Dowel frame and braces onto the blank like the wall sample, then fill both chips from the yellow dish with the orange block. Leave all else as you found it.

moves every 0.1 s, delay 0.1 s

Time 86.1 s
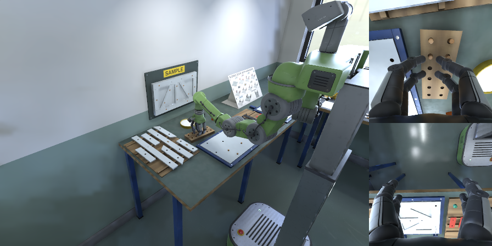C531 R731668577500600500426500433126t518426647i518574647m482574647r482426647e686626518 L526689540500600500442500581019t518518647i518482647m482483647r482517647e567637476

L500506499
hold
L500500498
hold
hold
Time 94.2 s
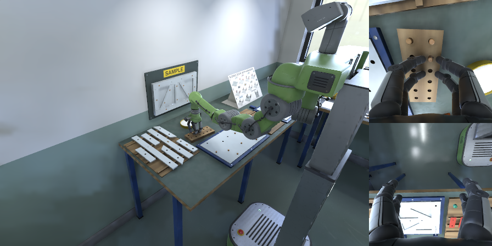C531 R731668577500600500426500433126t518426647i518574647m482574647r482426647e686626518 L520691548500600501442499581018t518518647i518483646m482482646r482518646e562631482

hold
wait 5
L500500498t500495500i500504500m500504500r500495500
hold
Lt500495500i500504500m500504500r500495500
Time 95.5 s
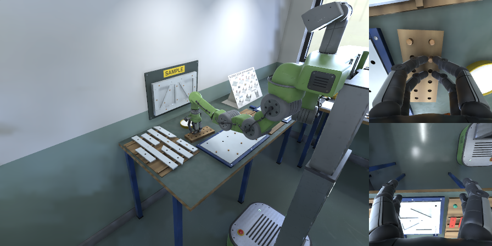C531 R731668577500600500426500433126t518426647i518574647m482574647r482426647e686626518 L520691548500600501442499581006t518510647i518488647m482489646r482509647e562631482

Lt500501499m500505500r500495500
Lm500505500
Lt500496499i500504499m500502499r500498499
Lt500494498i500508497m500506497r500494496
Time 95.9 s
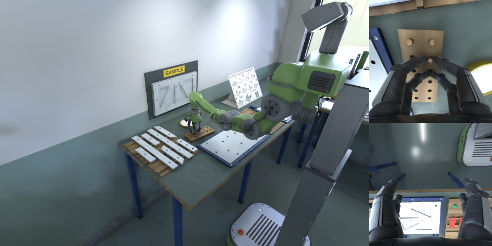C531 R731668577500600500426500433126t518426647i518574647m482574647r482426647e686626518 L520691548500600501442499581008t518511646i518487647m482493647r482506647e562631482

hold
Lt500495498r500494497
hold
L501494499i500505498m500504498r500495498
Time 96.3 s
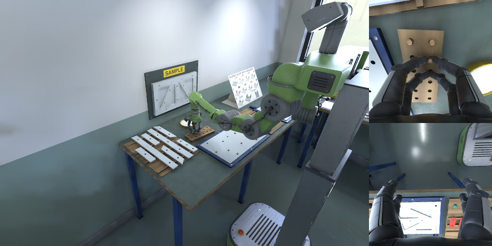C531 R731668577500600500426500433126t518426647i518574647m482574647r482426647e686626518 L520691548500600500442499581005t518510646i518488646m482493646r482506646e562631482

L502483499t500496499i500505499m500503499r500496499
L512476498
L530479496
L547487494
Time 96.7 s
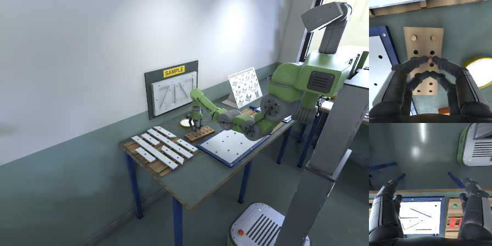C531 R731668577500600500426500433126t518426647i518574647m482574647r482426647e686626518 L526684547500600501442499581005t518510647i518488647m482493646r482506646e565631481

L555493493
L557497493
L557499494i500506498m500504498r500495498
L557500494t500496498i500507497m500505497
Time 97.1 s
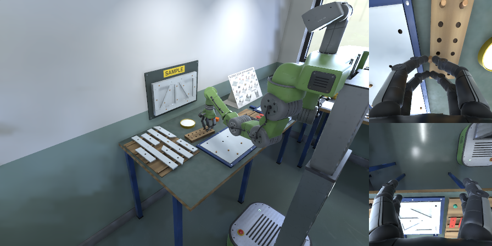C531 R732668577500600500426500433126t518426647i518574647m482574647r482426647e686626518 L548682545499600501442498581005t518510647i518488647m482493646r482506646e577637474

L558501494499500499500t500495498i500508497m500506497r500494497
L557504493
L556508494499500499500
L546513494
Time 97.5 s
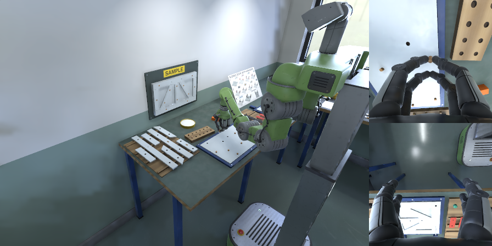C531 R731668577500600500426500433126t518426647i518574647m482574647r482426647e686626518 L572683542499600501442499581005t518510647i518489647m482493646r482505646e587641469

L531519496
L515517497i500506498m500505498r500495498
L506510498t500496498i500505498m500504498r500496498
hold
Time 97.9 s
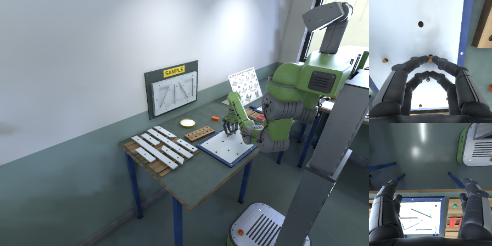C531 R731668577500600500426500433126t518426647i518574647m482574647r482426647e686626518 L580690541500600500442500581005t518510647i518488647m482493646r482505646e590645467

hold
Lm500504499
hold
hold
L499501499
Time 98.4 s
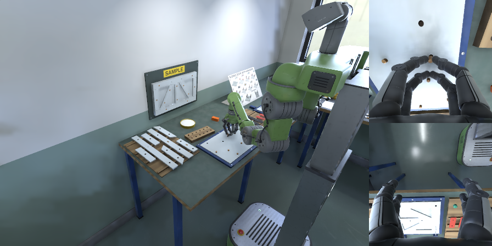C531 R731668577500600500426500433126t518426647i518574647m482574647r482426647e686626518 L580690541500600500442500581005t518510646i518488647m482493646r482505646e590645467

L499502499
L500504499
L500504499
L500505499
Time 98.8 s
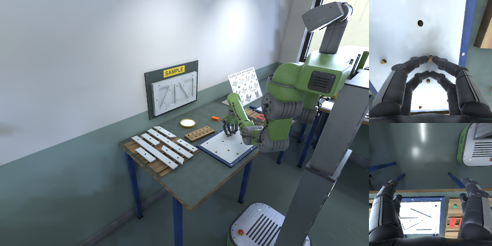C531 R731668577500600500426500433126t518426647i518574647m482574647r482426647e686626518 L580691541500600500442500581005t518510646i518488647m482493646r482505646e590645467

L500504499
L500503499
hold
hold
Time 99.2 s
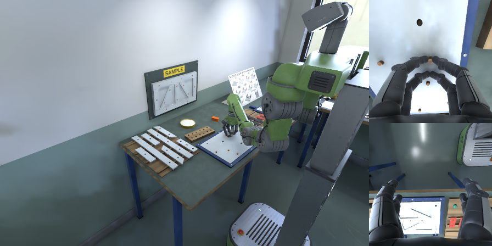C531 R731668577500600500426500433126t518426647i518574647m482574647r482426647e686626518 L580693541500600500442500581005t518510646i518488646m482493646r482505646e590646466

Lt500497499i500504499m500503499r500497499
Lt500499500i500501500m500501500r500499500
Lt500501500i500499500m500499500r500501500
Lt500501500i500498500m500499500r500501500
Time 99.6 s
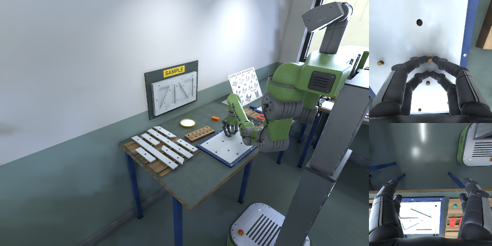C531 R731668577500600500426500433126t518426647i518574647m482574647r482426647e686626518 L580693541500600500442500581006t518510647i518488647m482492647r482506646e590646466

Lt500502500i500498500m500498500r500502500
Lt500503500i500497500m500497500r500503500
Lt500507500i500494500m500492500r500507500
Lt500508500i500492500r500509500
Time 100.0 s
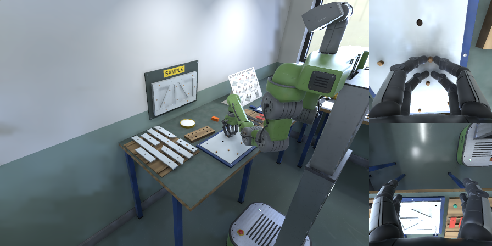C531 R731668577500600500426500433126t518426647i518574647m482574647r482426647e686627518 L580693541500600500442500581013t518514646i518485646m482489646r482510646e590646466

Lt500507500i500493500m500494500
Lt500505500i500494500
L500498499t500502500m500498500
L499487499i500499500m500499500
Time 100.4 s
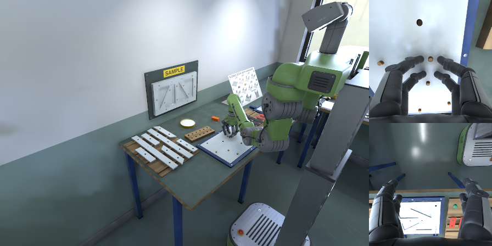C531 R731668577500600500426500433126t518426647i518574647m482574647r482426647e686627518 L580693541500600500442500581027t518521646i518478646m482483646r482516646e590646466

L496476498t500496499i500506499m500506499r500495499
L481473496t500495499i500508498m500507498r500494498
L464479494t500497501i500503501m500499501r500502501
L451488494t500500501i500501500m500499500r500501500
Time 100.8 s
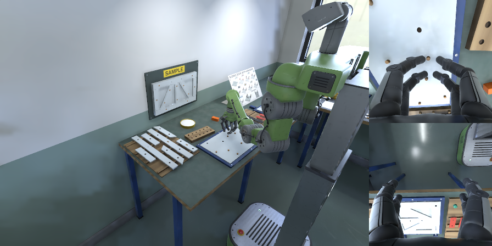C531 R732668577500600500426500433126t518426647i518574647m482574647r482426647e686626518 L573684540500600500442500581018t518517646i518483645m482487645r482513645e588641467

L446495494i500499501m500495501r500505501
L445498493
L445498492i500500501
L446499492
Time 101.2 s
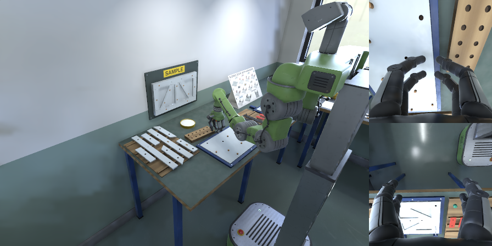C531 R731668577500600500426500433126t518426647i518574647m482574647r482426647e686626518 L550682538501600500442501581020t518518647i518482646m482483646r482517646e579638469

L446500492
L446501493
L448504493
L456507494
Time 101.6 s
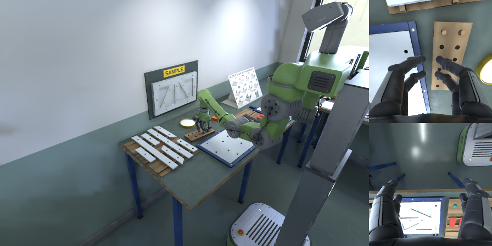C531 R731668577500600500426500433126t518426647i518574647m482574647r482426647e686626518 L528683536501600500442501581019t518518647i518482647m482483646r482518646e568635472

L467509495
L483506497
L495502498
hold
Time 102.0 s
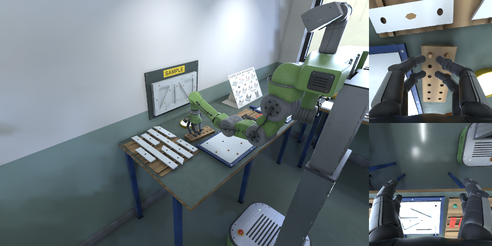C531 R731668577500600500426500433126t518426647i518574647m482574647r482426647e686626518 L519686535501600500442501581019t518518647i518482647m482483646r482518646e564634473

hold
hold
hold
L500505498
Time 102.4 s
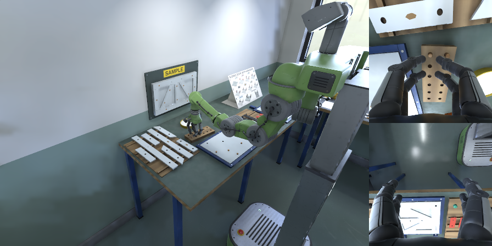C531 R731668577500600500426500433126t518426647i518574647m482574647r482426647e686626518 L519686535500600500442500581019t518518647i518482647m482483646r482518646e564635473

L500510497
L500513497
L500511498
L500506499
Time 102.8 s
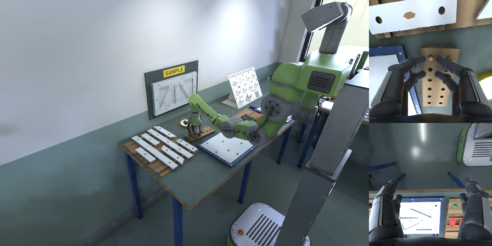C531 R731668577500600500426500433126t518426647i518574647m482574647r482426647e686626518 L519691535500600500442500581019t518518647i518482647m482483646r482518646e564637473

hold
hold
Lt500497500i500503500m500502500r500498500
Lt500495500i500505500m500504500r500496500
Lt500495500i500505500
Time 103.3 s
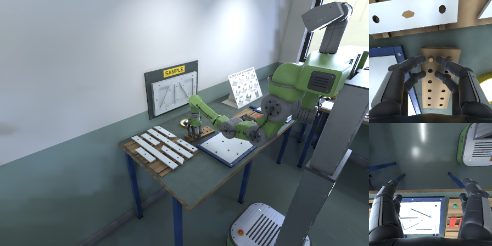C531 R731668577500600500426500433126t518426647i518574647m482574647r482426647e686627518 L519691535500600500442500581014t518515647i518484647m482484646r482516646e564637473

Lt500495500i500505500m500504500r500496500
Lt500495500i500505500m500504500r500496500
Lt500495500i500505500m500504500r500496500
Lt500500499i500501499m500504500r500496500
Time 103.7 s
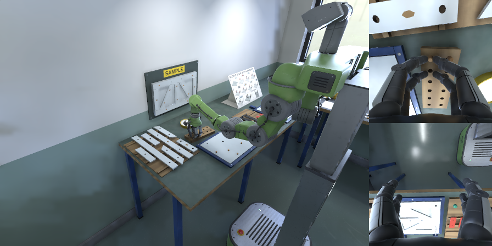C531 R731668577500600500426500433126t518426647i518574647m482574647r482426647e686626518 L519691535500600500442500581007t518511647i518488647m482489646r482511646e564637473

L500501499500500500500t500501499m500504500r500496500
Lm500504500r500496500
Lm500504500r500495500
L500500499t500498499i500502499m500501499r500499499
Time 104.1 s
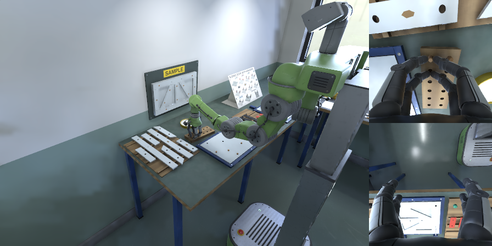C531 R731668577500600500426500433126t518426647i518574647m482574647r482426647e686627518 L519691535500600500442500581008t518512647i518487646m482493647r482507647e564637473

Lt500495498i500507497m500506497r500495497
Li500507498
hold
L500498499
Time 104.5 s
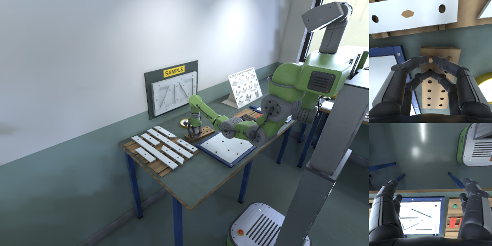C531 R731668577500600500426500433126t518426647i518574647m482574647r482426647e686627518 L519691535500600500442500581006t518511646i518489646m482494646r482506645e564637473

L500490499
L503481498
L516478496t500497499i500504498m500503499r500497499
L531481495
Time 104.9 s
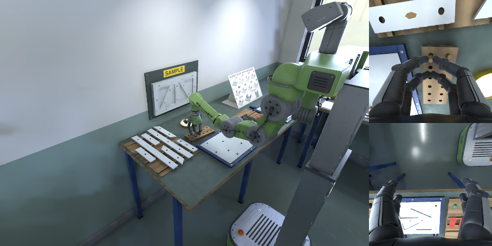C531 R731668577500600500426500433126t518426647i518574647m482574647r482426647e686626518 L521685535500600500441500581006t518511646i518489646m482494646r482507646e566636472

L543488494
L548494493
L551499492i500505498m500504498r500496498
L551500492t500496499i500506498m500505498r500495498
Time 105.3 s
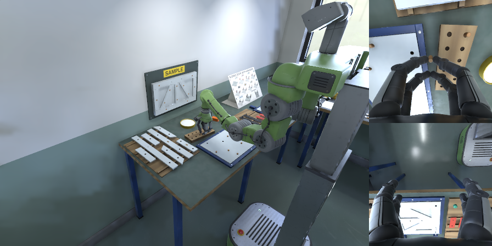C531 R732668577500600500426500433126t518426647i518574647m482574647r482426647e686626518 L540682532499600500441499581006t518511646i518489646m482494646r482507646e576639466

L551501492
L551503492
L550507492
L545512493
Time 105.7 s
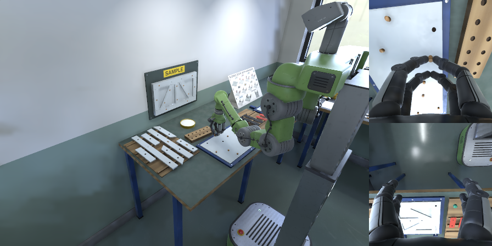C531 R731668577500600500426500433126t518426647i518574647m482574647r482426647e686626518 L561683529499600500441499581006t518511646i518489646m482494646r482506646e585642459

L532517495
L518519496
L507512498t500497499i500504499m500503499r500497499
hold
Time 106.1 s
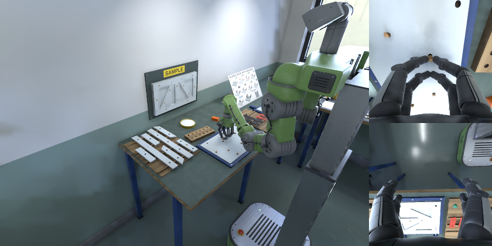C531 R731668577500600500426500433126t518426647i518574647m482574647r482426647e686627518 L570690527500600500441500581006t518511647i518488646m482494646r482507646e589647455

hold
hold
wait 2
L500501499
L500502499
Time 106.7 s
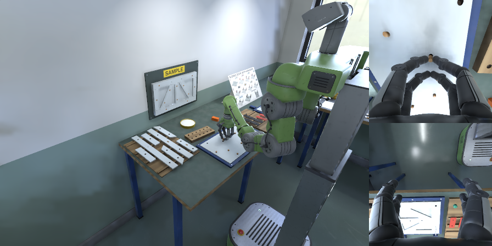C531 R731668577500600500426500433126t518426647i518574647m482574647r482426647e686627518 L570690528500600500442500581006t518511647i518488646m482494646r482507646e589647455

L500503499
L500504499
L500505499
L500505499
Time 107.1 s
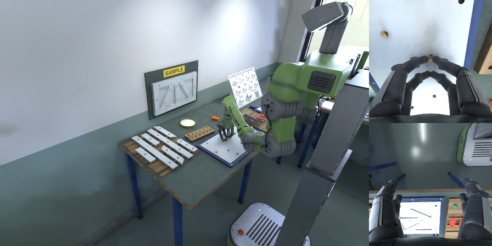C531 R731668577500600500426500433126t518426647i518574647m482574647r482426647e686627518 L570691528500600500442500581006t518511647i518488646m482494646r482507646e589648455

L500505499
hold
hold
Lm500503499r500497499
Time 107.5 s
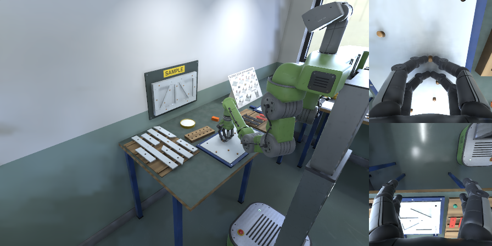C531 R731668577500600500426500433126t518426647i518574647m482574647r482426647e686627518 L570693528500600500442500581006t518511646i518488646m482494646r482507646e589648455

Lt500499499i500502499m500501499r500499499
Lt500501500i500499500m500499500r500501500
hold
Lt500502500i500498500m500498500r500502500
Lt500503500i500497500m500497500r500503500
Lt500505500i500495500m500496500r500504500
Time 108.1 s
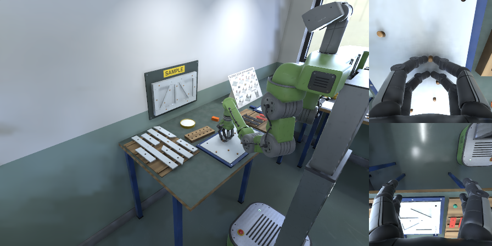C531 R731668577500600500426500433126t518426647i518574647m482574647r482426647e686627518 L570693528500600500442500581009t518512646i518487646m482492646r482508646e589648455

Lt500507500i500493500m500492500r500508500
Lt500507501i500493501m500493501r500507501
Lt500505501i500494501
Lm500497501
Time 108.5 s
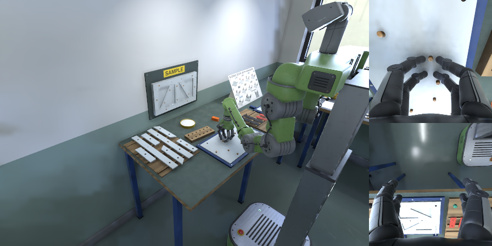C531 R731668577500600500426500433126t518426647i518574647m482574647r482426647e686626518 L570693528500600500442500581022t518519646i518481646m482485646r482516646e589648455

L500492499t500499500i500501500
L499480499t500496499i500505499m500503499r500496499
L487474502t500495499i500508498m500506498r500494498
L471476506t500499500i500501500m500498500r500502500
